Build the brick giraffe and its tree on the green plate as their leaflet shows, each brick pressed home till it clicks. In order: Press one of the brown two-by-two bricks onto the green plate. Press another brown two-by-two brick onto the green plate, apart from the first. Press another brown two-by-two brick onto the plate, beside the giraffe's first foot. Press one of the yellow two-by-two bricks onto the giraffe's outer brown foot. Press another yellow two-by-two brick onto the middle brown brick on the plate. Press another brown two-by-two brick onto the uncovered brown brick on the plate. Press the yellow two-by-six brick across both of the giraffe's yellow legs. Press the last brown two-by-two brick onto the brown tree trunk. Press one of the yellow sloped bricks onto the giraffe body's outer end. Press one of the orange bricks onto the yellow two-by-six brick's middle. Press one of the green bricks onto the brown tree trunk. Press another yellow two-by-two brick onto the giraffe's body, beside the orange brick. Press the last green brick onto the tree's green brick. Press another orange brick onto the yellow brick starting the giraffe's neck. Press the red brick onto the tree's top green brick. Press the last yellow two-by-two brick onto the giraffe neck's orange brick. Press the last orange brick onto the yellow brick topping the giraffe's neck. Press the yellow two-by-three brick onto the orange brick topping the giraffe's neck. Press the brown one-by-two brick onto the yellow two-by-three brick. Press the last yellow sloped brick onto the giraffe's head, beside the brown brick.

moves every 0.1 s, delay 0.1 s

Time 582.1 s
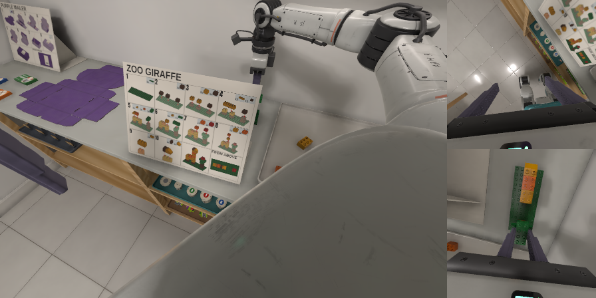C551 R532600395501600501524499597030e579530337 L432553265500600500580500560128e388502207 E463552

R500517500
R500518500
hold
hold
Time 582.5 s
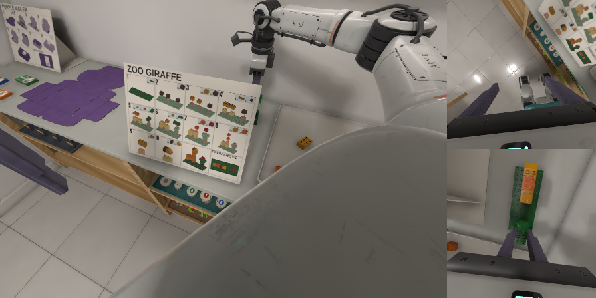C551 R532601395501600501524499597031e579531338 L432554265500600500580500560128e388503208 E463552

R500509500
R500501500
R500499500
R500497500
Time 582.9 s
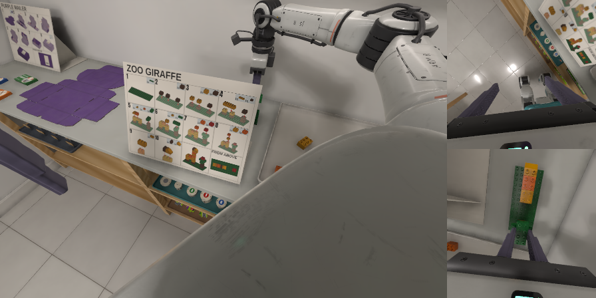C551 R532600395501600500524500597030e579531337 L432554265500600500580500561128e388502207 E463552

hold
R500498500
hold
hold
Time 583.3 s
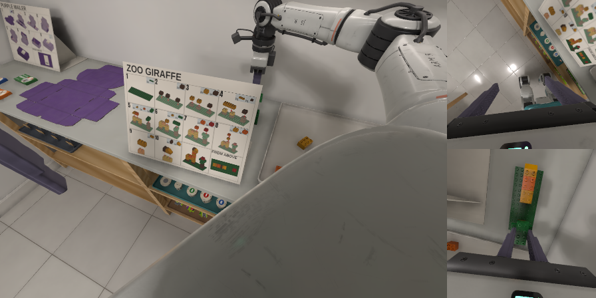C552 R532599394501600501524499597030e580530336 L432553265500600500580500560128e388502207 E463552

hold
R500501499499500501500
R500501499499501501500
R500503500
R500505500
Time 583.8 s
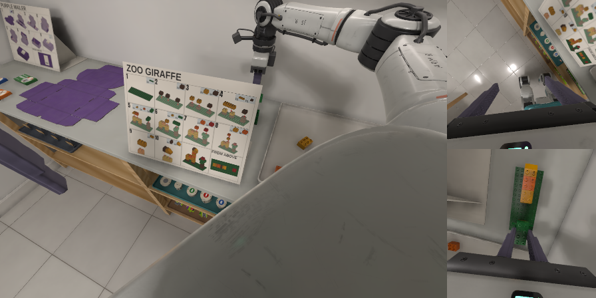C552 R532600394500600500525500597030e580530336 L432553265500600500580500560128e388502207 E463552

R500507500
R500509500
R500512500
R500514500
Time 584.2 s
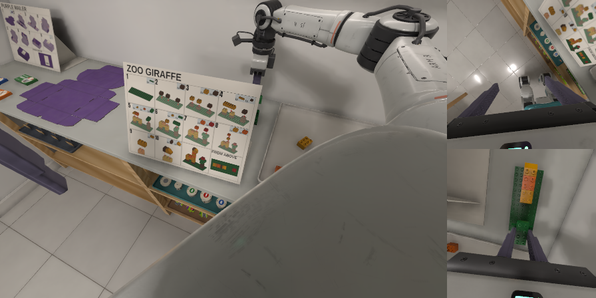C551 R532601395500600500525500597030e580531337 L432553265500600500580500560128e388502207 E463552

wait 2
R500513500
hold
R500512500
R500507500
R500502500499500501512
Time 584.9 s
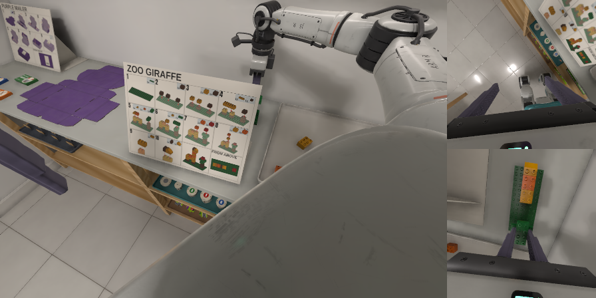C551 R532601395500600501525499597030e579531337 L432554265500600500580500560128e388502207 E463552

R500501500
hold
hold
R500498499
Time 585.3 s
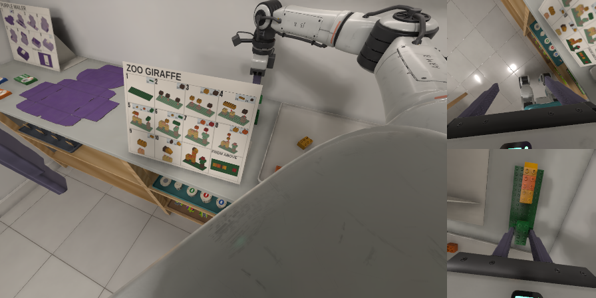C552 R532601394500600500525500597042e580531336 L432553265500600500580500560128e388502207 E463552

R500492499500499500500
R501485497500498500500
R506480491500494500500
R512478484500489500500
